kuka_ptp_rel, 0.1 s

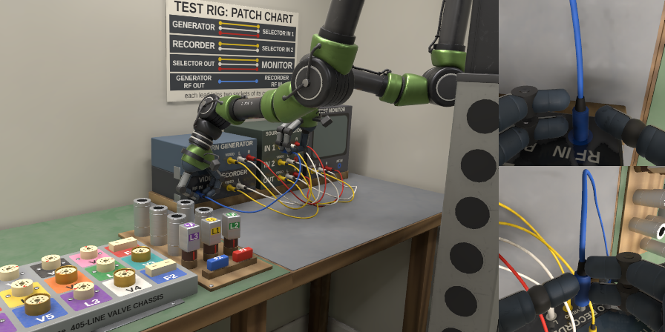R joints -41 -4 107 -7 -102 -50, 369 81 178, 8 57 -82, -4 82 57, 4, tips 0 -11 126, 12 10 130, -12 11 130. L joints -2 9 72 -31 -75 -90, 529 234 52, 4 -18 -98, 18 97 -17, 18, tips 0 18 130, 12 -17 131, -12 -17 131. Torso joints 757. Base. Camera -388 1056 413, 66 -72 -21, -74 -68 3

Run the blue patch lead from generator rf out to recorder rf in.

R: GRIP(0.0)
L: PTP_REL {A1 0.02, A2 -0.23, A3 0.67, A4 0.06, A5 -0.36, A6 -0.25}
L: GRIP(19.6)
